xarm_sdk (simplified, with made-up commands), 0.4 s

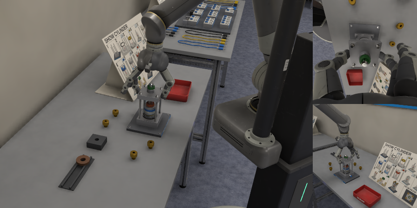R 389 278 149, 2 1 -100, 72 70 2, 77, tips 0 -52 176, 30 98 176, 0 48 178, -30 95 176. Base. Camera -653 909 824, 72 -46 -51, -51 -86 6
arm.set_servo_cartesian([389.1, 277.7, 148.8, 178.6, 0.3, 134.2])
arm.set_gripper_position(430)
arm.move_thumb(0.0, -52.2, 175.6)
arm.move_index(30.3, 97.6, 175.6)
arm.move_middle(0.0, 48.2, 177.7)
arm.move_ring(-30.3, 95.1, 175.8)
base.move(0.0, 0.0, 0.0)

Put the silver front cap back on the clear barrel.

arm.set_servo_cartesian([389.2, 277.1, 145.9, 178.5, 0.3, 134.2])
arm.set_gripper_position(452)
arm.move_thumb(0.0, -55.0, 175.9)
arm.move_index(30.3, 97.2, 175.7)
arm.move_middle(0.0, 50.7, 178.0)
arm.move_ring(-30.3, 94.8, 176.0)
base.move(0.1, 0.0, 0.0)
